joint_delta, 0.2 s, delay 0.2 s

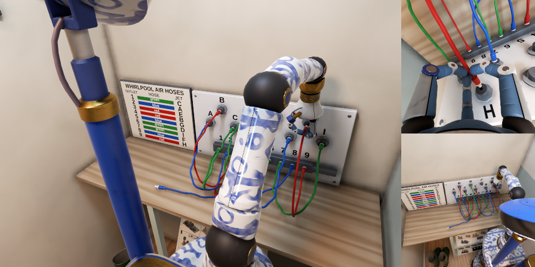R joints 5 23 -3 80 2 68 -43, 586 -57 1149, 15 0 -99, 81 58 12, 5, tips 0 -10 132, 12 5 133, -9 2 133. Torso joints 580. Base. Camera -292 -167 1655, 73 46 -50, 49 -87 -7

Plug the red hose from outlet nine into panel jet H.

R499507500488500499505495t500504497i491496494m509498494
